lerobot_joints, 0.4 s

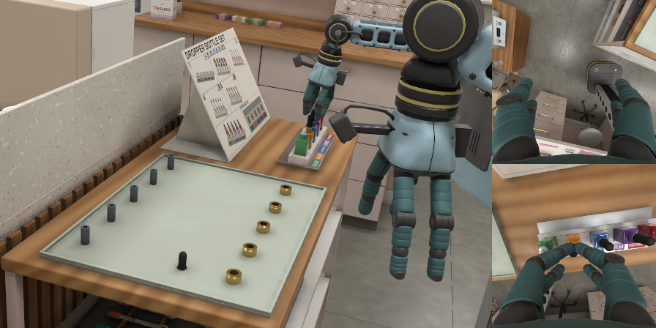R joints 93 124 -93 114 -94 83 -73, 262 -573 992, 12 -6 -99, -46 -89 0, 0, tips 19 -7 131, 19 8 131, -19 22 131, -19 -23 131. L joints 160 86 -132 112 -75 114 -62, 357 403 1162, 0 0 -100, 0 -100 0, 112, tips 19 66 131, 19 -66 131, -19 -66 131, -19 66 131. Torso joints 731. Base. Camera 585 973 1459, -10 -92 -38, -99 6 10
{"right_j1.pos": 92.8, "right_j2.pos": 124.1, "right_j3.pos": -93.0, "right_j4.pos": 113.8, "right_j5.pos": -93.7, "right_j6.pos": 82.7, "right_j7.pos": -72.8, "right_grip.pos": 0, "right_thumb_x.pos": 18.6, "right_thumb_y.pos": -6.8, "right_thumb_z.pos": 130.5, "right_index_x.pos": 18.6, "right_index_y.pos": 7.7, "right_index_z.pos": 130.8, "right_middle_x.pos": -18.6, "right_middle_y.pos": 22.1, "right_middle_z.pos": 130.8, "right_ring_x.pos": -18.6, "right_ring_y.pos": -22.5, "right_ring_z.pos": 131.1, "left_j1.pos": 160.1, "left_j2.pos": 85.9, "left_j3.pos": -131.8, "left_j4.pos": 112.3, "left_j5.pos": -74.6, "left_j6.pos": 114.4, "left_j7.pos": -62.0, "left_grip.pos": 100, "left_thumb_x.pos": 18.6, "left_thumb_y.pos": 66.1, "left_thumb_z.pos": 131.0, "left_index_x.pos": 18.6, "left_index_y.pos": -66.1, "left_index_z.pos": 131.0, "left_middle_x.pos": -18.6, "left_middle_y.pos": -66.1, "left_middle_z.pos": 131.0, "left_ring_x.pos": -18.6, "left_ring_y.pos": 66.1, "left_ring_z.pos": 131.0, "t1.pos": 730.6, "forward.pos": 0.0, "left.pos": 0.0, "turn_left.pos": 0.0}

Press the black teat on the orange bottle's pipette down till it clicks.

{"right_j1.pos": 90.9, "right_j2.pos": 120.5, "right_j3.pos": -90.1, "right_j4.pos": 110.6, "right_j5.pos": -90.2, "right_j6.pos": 90.7, "right_j7.pos": -72.7, "right_grip.pos": 0, "right_thumb_x.pos": 18.6, "right_thumb_y.pos": -6.4, "right_thumb_z.pos": 130.4, "right_index_x.pos": 18.6, "right_index_y.pos": 6.4, "right_index_z.pos": 130.3, "right_middle_x.pos": -18.6, "right_middle_y.pos": 22.2, "right_middle_z.pos": 130.7, "right_ring_x.pos": -18.6, "right_ring_y.pos": -23.1, "right_ring_z.pos": 131.1, "left_j1.pos": 160.1, "left_j2.pos": 85.9, "left_j3.pos": -131.8, "left_j4.pos": 112.3, "left_j5.pos": -74.6, "left_j6.pos": 114.4, "left_j7.pos": -62.0, "left_grip.pos": 100, "left_thumb_x.pos": 18.6, "left_thumb_y.pos": 66.1, "left_thumb_z.pos": 131.0, "left_index_x.pos": 18.6, "left_index_y.pos": -66.1, "left_index_z.pos": 131.0, "left_middle_x.pos": -18.6, "left_middle_y.pos": -66.1, "left_middle_z.pos": 131.0, "left_ring_x.pos": -18.6, "left_ring_y.pos": 66.1, "left_ring_z.pos": 131.0, "t1.pos": 730.5, "forward.pos": 0.0, "left.pos": 0.1, "turn_left.pos": 0.0}
